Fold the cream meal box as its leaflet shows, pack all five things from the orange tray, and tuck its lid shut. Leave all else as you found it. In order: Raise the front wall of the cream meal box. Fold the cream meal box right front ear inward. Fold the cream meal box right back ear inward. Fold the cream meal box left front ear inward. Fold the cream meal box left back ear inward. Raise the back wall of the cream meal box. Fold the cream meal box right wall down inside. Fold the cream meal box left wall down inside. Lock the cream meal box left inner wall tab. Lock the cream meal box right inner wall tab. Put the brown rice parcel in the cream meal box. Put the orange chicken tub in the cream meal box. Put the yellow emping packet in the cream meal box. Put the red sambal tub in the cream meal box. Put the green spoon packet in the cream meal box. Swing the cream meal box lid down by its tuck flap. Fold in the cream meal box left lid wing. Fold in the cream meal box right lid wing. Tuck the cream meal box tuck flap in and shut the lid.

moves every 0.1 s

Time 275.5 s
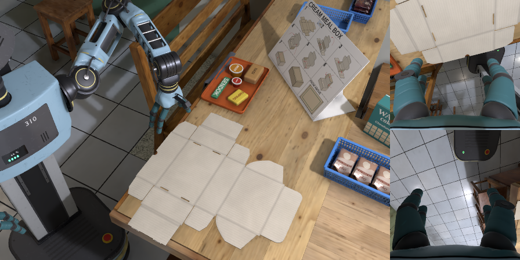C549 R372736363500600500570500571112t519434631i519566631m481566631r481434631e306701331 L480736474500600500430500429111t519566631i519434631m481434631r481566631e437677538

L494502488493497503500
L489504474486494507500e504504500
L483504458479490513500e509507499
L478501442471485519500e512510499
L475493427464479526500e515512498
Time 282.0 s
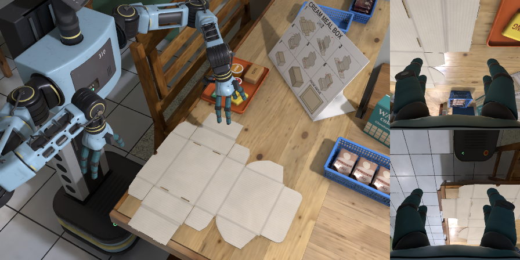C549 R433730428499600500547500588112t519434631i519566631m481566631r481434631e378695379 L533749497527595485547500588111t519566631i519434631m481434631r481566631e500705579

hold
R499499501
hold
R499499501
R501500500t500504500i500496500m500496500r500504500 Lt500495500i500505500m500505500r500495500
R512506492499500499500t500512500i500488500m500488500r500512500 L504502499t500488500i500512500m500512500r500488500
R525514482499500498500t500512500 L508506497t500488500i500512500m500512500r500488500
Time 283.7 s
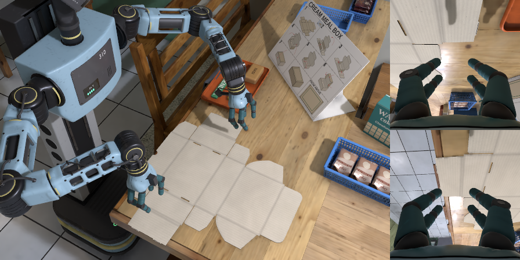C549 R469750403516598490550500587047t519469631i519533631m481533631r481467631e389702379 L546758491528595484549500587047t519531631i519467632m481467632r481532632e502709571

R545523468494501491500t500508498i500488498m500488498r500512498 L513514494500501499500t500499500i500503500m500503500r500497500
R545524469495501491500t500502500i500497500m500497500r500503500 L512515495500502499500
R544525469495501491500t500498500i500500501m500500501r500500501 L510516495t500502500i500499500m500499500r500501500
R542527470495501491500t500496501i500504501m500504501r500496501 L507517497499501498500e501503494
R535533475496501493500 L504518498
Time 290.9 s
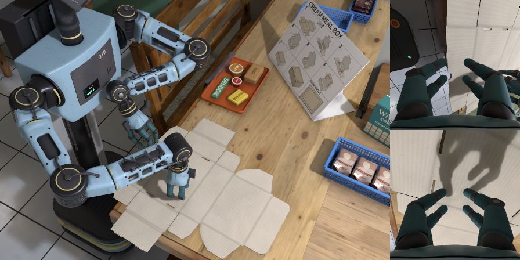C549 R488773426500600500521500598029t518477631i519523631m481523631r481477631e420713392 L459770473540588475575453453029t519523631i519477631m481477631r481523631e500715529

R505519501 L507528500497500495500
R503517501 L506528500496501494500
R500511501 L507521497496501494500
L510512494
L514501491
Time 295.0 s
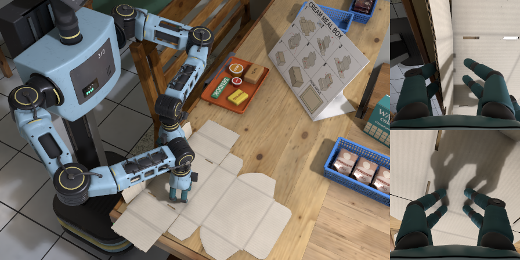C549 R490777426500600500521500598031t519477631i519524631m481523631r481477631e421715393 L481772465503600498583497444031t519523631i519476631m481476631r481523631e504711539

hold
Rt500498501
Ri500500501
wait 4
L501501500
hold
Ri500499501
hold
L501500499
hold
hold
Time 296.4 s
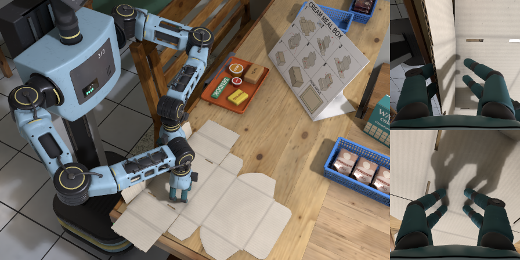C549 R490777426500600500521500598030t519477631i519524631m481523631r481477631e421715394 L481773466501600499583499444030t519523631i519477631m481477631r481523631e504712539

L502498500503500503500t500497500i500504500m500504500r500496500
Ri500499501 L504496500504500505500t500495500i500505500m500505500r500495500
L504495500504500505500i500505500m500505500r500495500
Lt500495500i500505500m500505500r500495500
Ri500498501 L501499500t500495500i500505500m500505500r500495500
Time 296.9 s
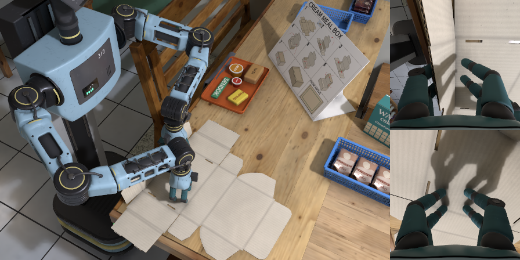C549 R490777426500600500521500598030t519477631i519524631m481523631r481477631e421715394 L482772466496600503583505444020t519518631i519481631m481481631r481518631e504711538

Lt500495500i500500499m500501500r500495500
Rm500504501r500501500 Lt500495500i500499500r500495500
Lt500495500r500495500
Lt500495500r500495500
Lt500495500r500495500
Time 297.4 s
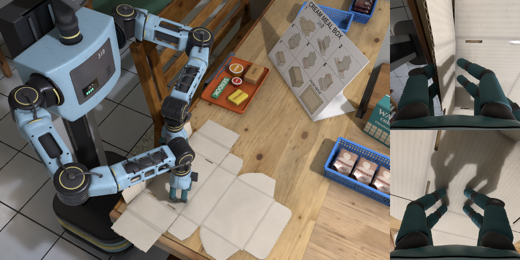C549 R490777426500600500521500598030t519477631i519523631m481523631r481476631e421715394 L482772466496600503583505444012t519510631i519482631m481482632r481511631e504711538

Lt500495500r500495500
Lt500495500r500495500
Lt500497499i500507498m500508498r500495498
Lt500491495i500519493m500520493r500484492
L501504499t500484490i500530485m500531484r500474483
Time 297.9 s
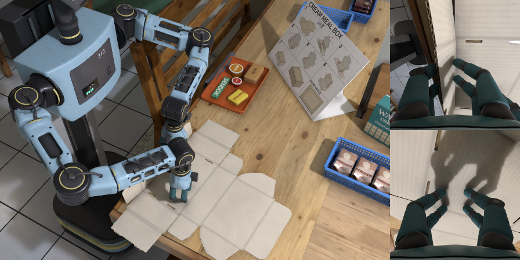C549 R490777426500600500521500598030t519477631i519523631m481523631r481476631e421715394 L482772466496600503583505444001t519503630i519486630m481487631r481503629e503711538

R500508500 L501506499t500481487i500533480m500534479r500471478
R500494500r500502500 L501506499i500530482
R496478496501501498500 Lt500483489r500473480
R478469479508505494500m500502500r500501500 L500505500i500530481
R456464460516509489500t500501499i500500499m500498499r500499500 Lt500484490
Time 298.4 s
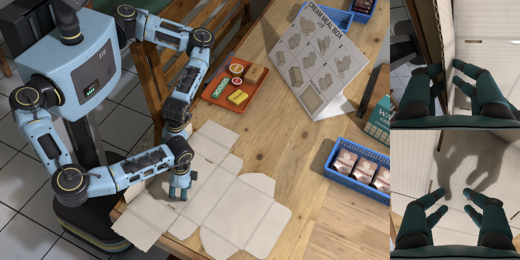C549 R489772425502600502523498597030t519475632i519522632m481526632r481478631e418714391 L483772466496600503583505444000t519501628i519488629m481489630r481501628e503711538

R437469445523512487500i500501499m500497499
R427472440527513486500e379482468
R418478448529513486500m500498500e372474485
R411483460530513487500e373464503
R405489475530513488500
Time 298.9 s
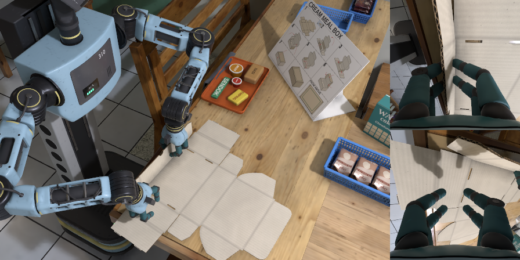C549 R462762406523591534534460585030t519477631i519523631m481523631r481477631e373707380 L482772466496600503583505444000t519501628i519488629m481489630r481501628e504711538

R406495490530512489500
R418507516529512490500e423455535
R438519542527510491500
R471529561520508494500
R499532567
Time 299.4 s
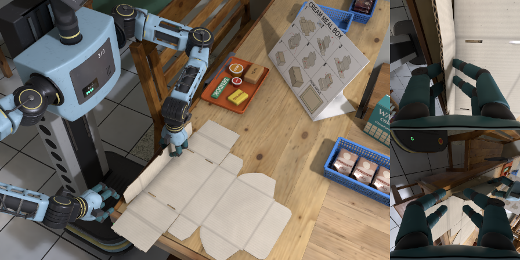C549 R433766413541570559537428559030t519477631i519523631m481523631r481477631e344692390 L482772466496600503583505444000t519501628i519489629m481489630r481501628e503711538

R511525553
R510515534
hold
hold
hold
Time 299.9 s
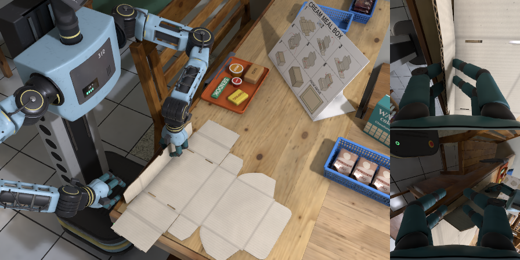C549 R436772426542567561538426555030t519477631i519523631m481523631r481477631e348695388 L482772466496600503583505444000t519501628i519488629m481489630r481501628e503711538

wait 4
R501500501
hold
Lt500484491m500532479
hold
hold
R507500499
R515500496
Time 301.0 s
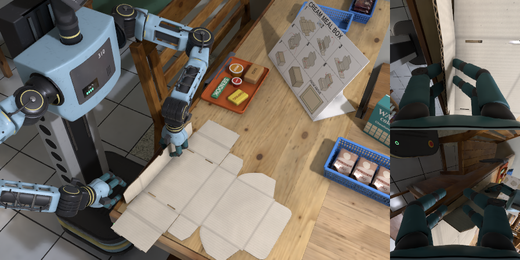C549 R436772427542567561537426555030t519477631i519523631m481523631r481477631e348696387 L482772466496600503583505444000t519501628i519489629m481489630r481501628e503711538

R522500484
R527500472
R533499468
R540498472
R550496485
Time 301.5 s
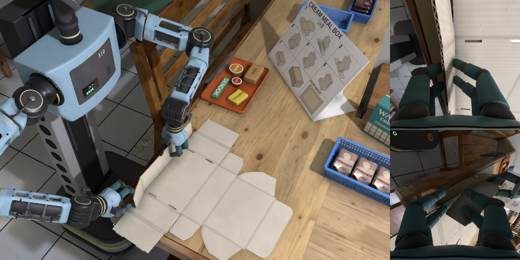C549 R447772418542567562537425555030t519477631i519523631m481523631r481477631e356701384 L483772466496600503583505444000t519501628i519488629m481489630r481502629e503711538

R556496498
R555496510
R549497517
R539498525m500502500
R530498533
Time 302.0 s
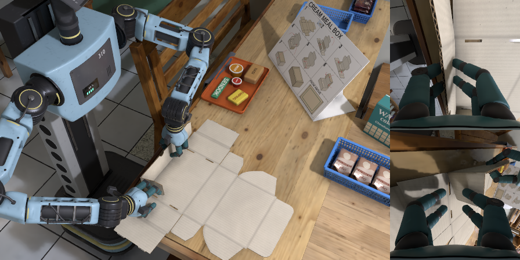C549 R467771420541567562537425555028t519477631i519521630m481523631r481477631e372710380 L482772466496600503583505444000t519501628i519488629m481489630r481502629e503711538

R518499538i500503501m500501500
R508500538i500504501
R500501533
R496501527
R495501518i500503500
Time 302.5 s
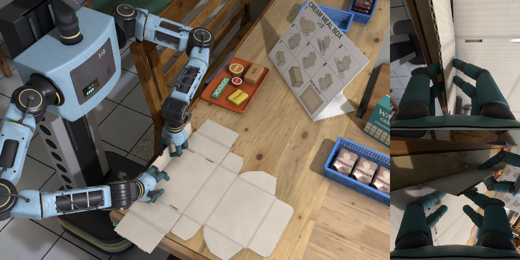C549 R471771433542567561538426555030t519477631i519523631m481523631r481477631e377713380 L482772466496600503583505444000t519501628i519488629m481489630r481502629e503711538

R496500506
R497499479i500501500
R495497453501499499500
R489492434502500499500 Lt499485491i500531480
R484486426i500499500
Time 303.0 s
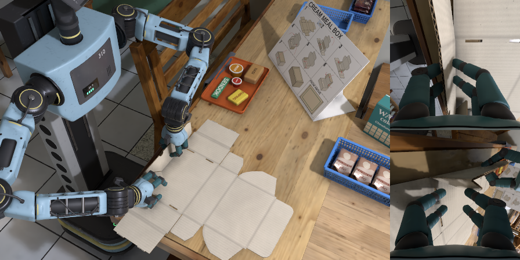C549 R469771424542566562537425555032t519477631i519525631m481523631r481477631e373712380 L482772466496600503583505444000t519501628i519488629m481489630r481502629e503711538

R489480425502500498500e488487499
R501476426502500498500i500499500e503492498 L500503501501500501500
R521476431502500498500i500499500e524501497 L501491500502500503500
R538481438502500498500e544510498 L502476499503500505500
R548496450502500499500e559516501 L504463497505501507500
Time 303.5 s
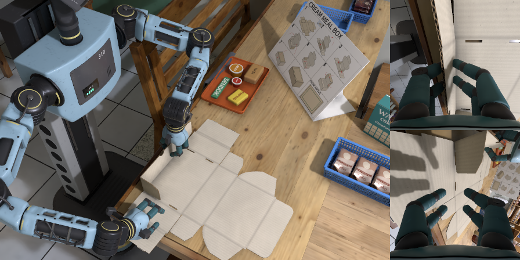C549 R471763395543563564535423552031t519477631i519524631m481523631r481477631e376710380 L483770466494600505583508445000t518501628i519489629m481489630r481502629e504711538

R548510464502500499500e563519506 L505456497506501509500
R536514479e550515507 L505461497505501508500
L504469498504500507500
L502481499
hold
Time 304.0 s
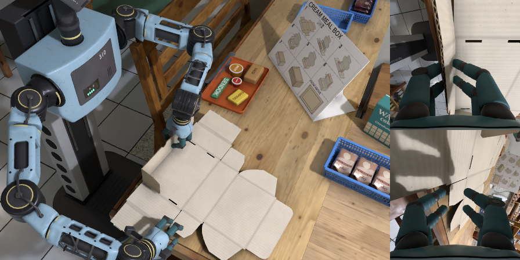C549 R484766386544561566534421551031t519477631i519523631m481523631r481477631e392715381 L484756464484598511581519445000t518501628i519489629m481489630r481502629e504705534

L500496501
hold
hold
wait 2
L499499502
L499499503
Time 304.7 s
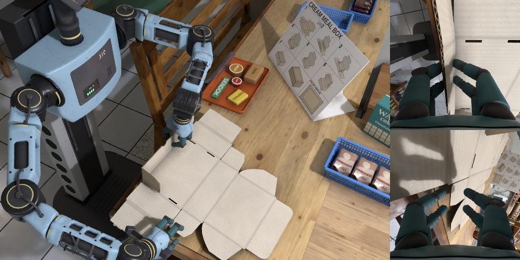C549 R485766386544562565535421551031t519477631i519523631m481523631r481477631e392715381 L485755464484598511581520445000t518501628i519489629m481489630r481502629e504705534

hold
hold
hold
R501511504
R503522507
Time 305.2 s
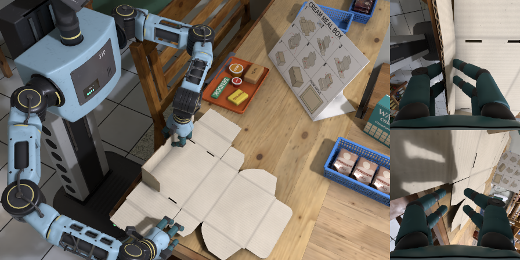C549 R485768386544562565535421551031t519477631i519523631m481523631r481477631e392715381 L484755465484598511581520445000t518501629i519489629m481489630r481502629e504705535

R509522516
R514515523 L499503502
R513507522499500500500 L496517504498500497500
R508503517498500501500 L493533506495500493500
R503502511496500502500 L492542506494500491500e500514509
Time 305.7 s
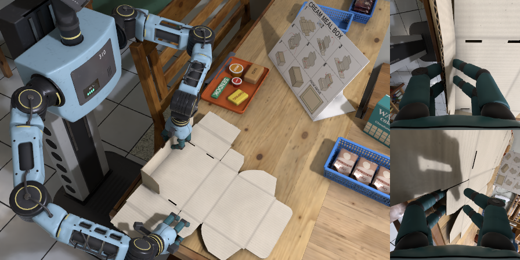C549 R489773392543563565535422552031t519477631i519523631m481523631r481477631e395718383 L484761465488599509582515445000t518501629i519489629m481489630r481502629e504707536

R502500508493500504500 L493542505493500491500e500513510
R504491511489500507500 L495534504495500493500
R507479514484500510500 L497525503
R512472520481500513500r500501500 L498515503
R515471525479500514500t500501500e523471500
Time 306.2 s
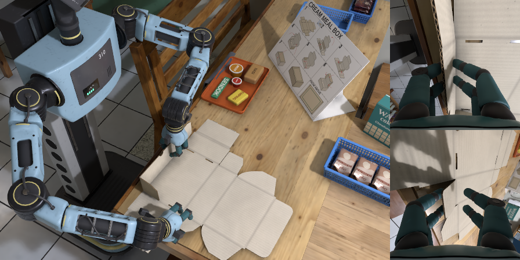C549 R491768397535578553543437564031t519476631i519523631m481523631r481476631e397713382 L482772466495600504583506444000t518501628i519489629m481489630r481502629e504711538

R519476530478500514500e532472504
R522483533478500514500r500502499
R524492535478501514500t500502500 Lt501485492
R525501536479501514500 L500505502500501500500
R523510535479500514500
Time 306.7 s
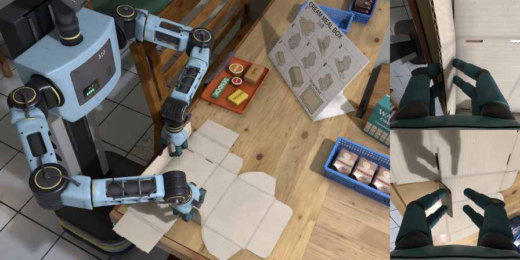C549 R499764409518594527553467578030t519477631i519523631m481523631r481477631e412704385 L482772466496600503583505444000t519501629i519489629m481489630r481502629e504711538

R520517531480500513500
R516521525483500511500r500500501
R513523519486500509500r500499501
R509522514490500506500
R506519510493500504500
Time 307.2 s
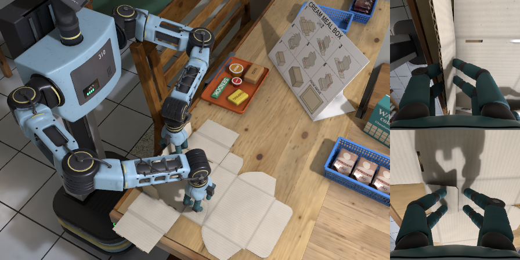C549 R505772417505599509556490582029t519478631i519523631m481523631r481477631e428704396 L482772466496600503583505444000t519501629i519489629m481489630r481502629e504711538

R503513506
R500503503t500499500
R493479503499499500500e494487494
R485455505500495500500e488476487
R477446508499482499500e483472483 Le499501499
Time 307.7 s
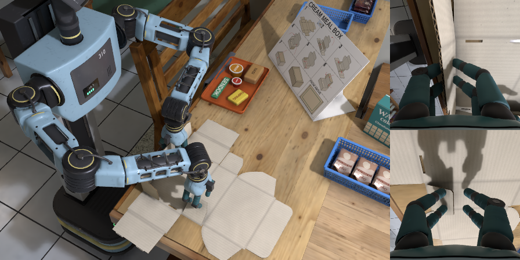C549 R503767419504600505554493584030t519477631i519523631m481523631r481476631e428702397 L482772466496600503583505444000t519501629i519489629m481489630r481502629e504711538

R471451512498468499500e480475483
R467462515497457500500
R464469518497451500500
R462475520497449501500
R460479522497448501500
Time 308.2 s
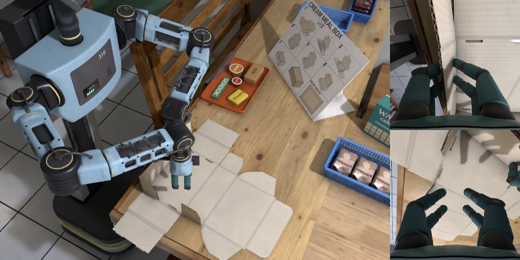C549 R490753425503600503499497600030t519477631i519523631m481523631r481477631e420694390 L482772466496600503583505444000t519501629i519489629m481489630r481502629e504711538

R459486524498448501500e485493491
R458493525498448502500e486494492
R458500527498448502500
R457505528498449502500
R454508531498455502500
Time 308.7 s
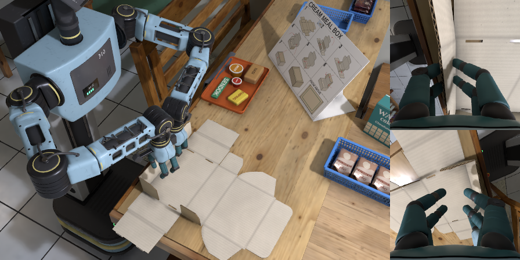C549 R474752435501600501435500576030t519477631i519523631m481523631r481477631e414692387 L482772466496600503583505444000t519501629i519489629m481489630r481502629e504711538

R453513532499463502500
R465527524500476502500
R480542514e500516499
R493551505
R500550501
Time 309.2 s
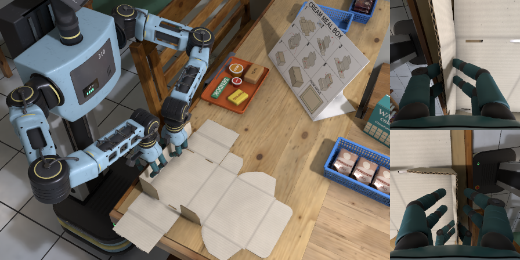C549 R464765442499600500417499556030t519477631i519523631m481523631r481477631e413697386 L482772466496600503583505444000t519501629i519489629m481489630r481502629e504711538

R501537500500499500500
hold
R500508500
hold
hold
hold
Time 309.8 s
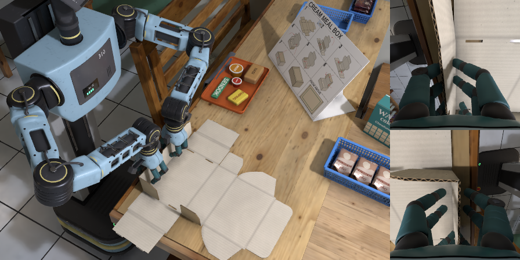C549 R464772441499600500417499556030t519477631i519523631m481523631r481477631e414701386 L482772466496600503583505444000t519501629i519489629m481489630r481502629e504711538

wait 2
Rt500505500i500495500m500495500r500506500
hold
Rt500505500i500495500m500495500r500506500
Rt500505500i500495500m500495500r500506500
Rt500505500i500495500m500495500r500506500
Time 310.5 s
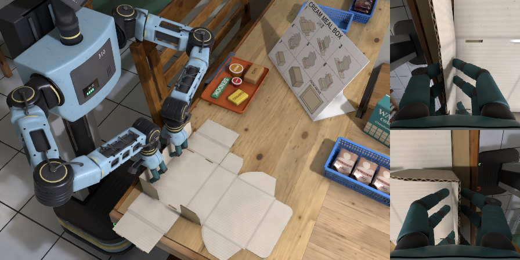C549 R464772441499600500417499556018t519484631i519517631m481517631r481484631e414701386 L482772466496600503583505444000t519501629i519489629m481489630r481502629e504711538

Rt500505500i500495500m500495500r500506500
Rt500505500i500495500m500495500r500506500
Rt500505500i500495500m500495500r500506500
Rt500505500i500495500m500495500r500506500
Rt500505500i500495500m500495500r500506500 Lt499486492
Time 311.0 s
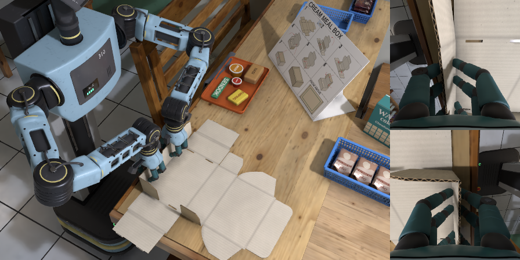C549 R464772441499600500417499556004t519490631i519510631m481510631r481491632e414701386 L482772466496600503583505444000t519501629i519489629m481489630r481502629e504711538

Rt500500499i500495500m500495500r500501499
Rt500499500i500495500m500495500
Rt500505498i500494497m500494497r500509496
Rt500516493i500483490m500482490r500523488
Rt500523487i500472481m500472481r500534478
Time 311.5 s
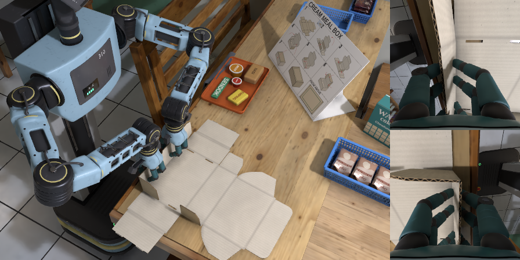C549 R464772441499600500417499556000t519493631i519507631m481507631r481493631e414701386 L482772466496600503583505444000t518501628i519489629m481489630r481502629e504711538

Rt500524486i500469478m500468478r500536475
Rt500522487m500468478
Ri500469477m500468477r500534476
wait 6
R500503501 L500502502t500493496i500517491m500517491r500485491
R500505501 L500497502500500500500t500499500i500499500m500499500r500499500
R500506501 L497488502499500498500t500502500i500498500m500498500r500502500
L494477501498500496500t500504500i500496500m500496500r500504500
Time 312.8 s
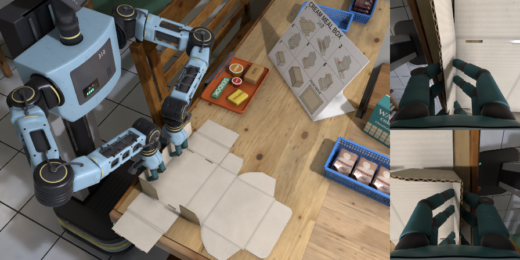C549 R464772441499600500417499556000t519494630i519507630m481507631r481494631e414701386 L482772466496600503583505444000t518503629i519486630m481487630r481504629e504711538

L492458502t500514500i500490500m500490500r500514500
L494447504498498499500t500521501i500486501m500487501r500520501
L501454513494487504500t500517501i500491501m500492500r500517501
L508470523490474509500t500508501i500498501m500497500r500509501
L513485532487464514500t500501501e502504566
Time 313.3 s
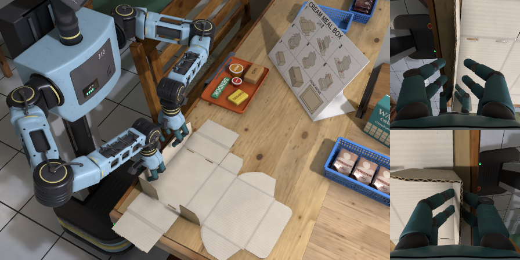C549 R464772441500600501417499556000t519494630i519507630m481507631r481494631e414701386 L481756469496600496588502453032t518523630i519475631m481476630r481522630e505705544

L516493536486459517500m500501501e496508576
L517497537487458520500e489509579
L517500537488458522500e482507578
L517504537490459524500
Rt500520488i500468477m500468476r500533477 L517506536491460526500
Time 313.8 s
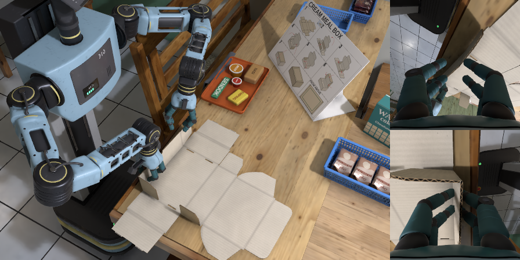C549 R464772441500600500417499556000t519494630i519507630m481507631r481494631e413701386 L487754483480594471597523505029t518523631i519477631m481477631r481523631e501708574

L518508535493461529500
L518509535494462530500
L518510535495463532500
L515512535496465533500
L507518534497470531500
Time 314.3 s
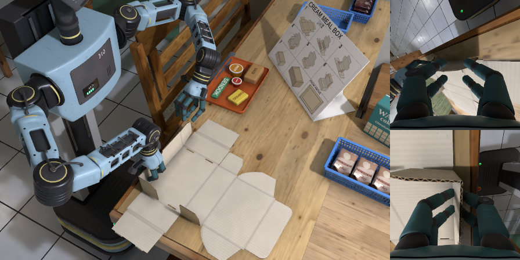C549 R464772441500600500417499556000t519494630i519506630m481507630r481494631e414701386 L493757496464578449566560545029t518523631i519477631m481477631r481523631e489708596

L496526530498476527500
L480534514499484519500
L469537497
L471529489
L481517491
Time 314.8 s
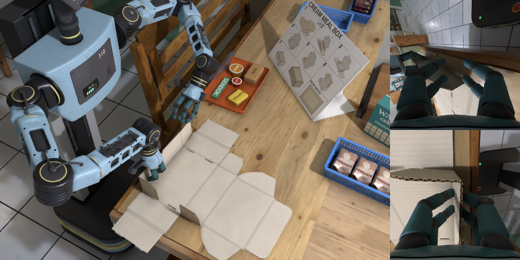C549 R464772441500600500417499556000t519494630i519506630m481507630r481494631e414701386 L486769500458567439538574556029t518523631i519477631m481477631r481523631e483708602

L490507495
hold
hold
hold
L500500500
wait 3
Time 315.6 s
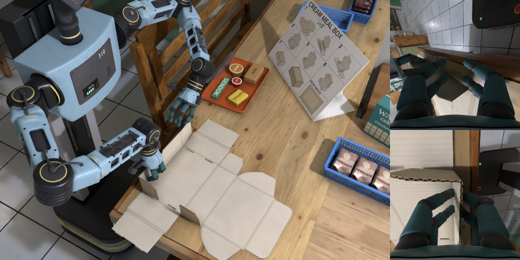C549 R464772441500600500417499556000t519494630i519506630m481507630r481494631e414701386 L484771499458567439538574556029t518523631i519477631m481477631r481523631e483709601

Rt500520489m500467475
L500500499
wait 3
L503502491
L508504483500499500500
L520505482
L533503485e515508481
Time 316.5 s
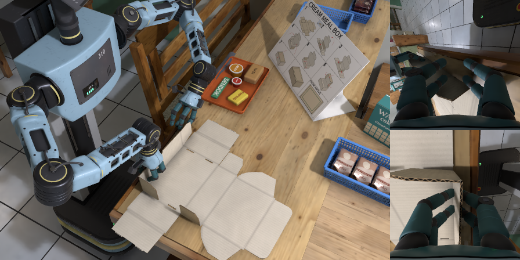C549 R464772441500600500417499556000t519494630i519506630m481507630r481494631e414701386 L486772495458567439537574556029t518523631i519477631m481477631r481523631e486712598

L540500481
L541496473
L533494459
L523493448m500499499
L512494444
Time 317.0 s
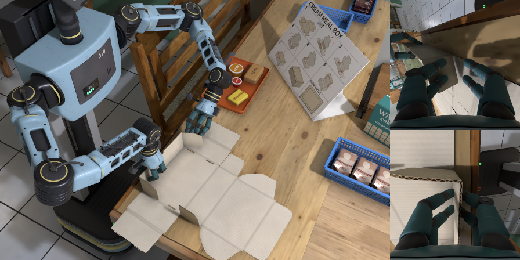C549 R464772441500600500417500556000t519494630i519507630m481506630r481494631e414701386 L500771483458567439537574556029t518523631i519477631m481479631r481523631e494717585

L502495447m500497500
L490497454e514505464
L480498460i500497501m500499501
L472500470i500496501
Rt500519490i500468476 L468501479i500496501
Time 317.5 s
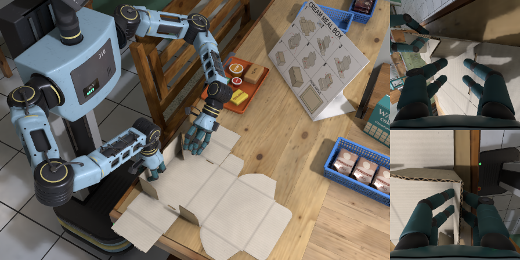C549 R464772441500600500417500556000t519494630i519507630m481506630r481494631e414701386 L497770465458567439537574556027t518523631i519479631m481476631r481523631e499719572

L470503488i500496501
L474502494
L483502498
L495501501
L519500511499500501500
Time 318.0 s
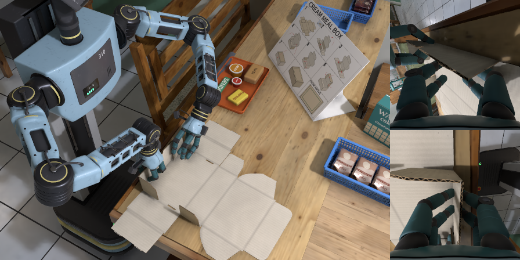C549 R464772441500600500417500556000t519494630i519507630m481506630r481494631e414701386 L489771462459567439537574556031t518523631i519475631m481476631r481523631e500720571

L543499522
L558493535498500501500t500501500i500501500
L564487542498500501500e497491517
L567481537498500501500i500502500e500490509
R499503500 L570477527498500501500e506490493
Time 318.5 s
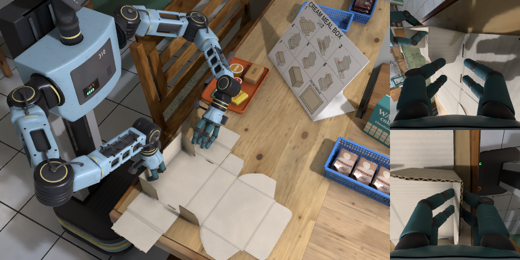C549 R464772441500600500417500556000t519494630i519506630m481506630r481494631e414701386 L509768474458566437536575555031t518523631i519476632m481477631r481523631e498718576

R500491499502500503500 L573477507497500502500e512494469
R502476498504500505500 L572482489
R504462497505500507500 L565497475498500501500
R504456497506500508500 L552510469498500501500
R504460497505499508500 L532514475
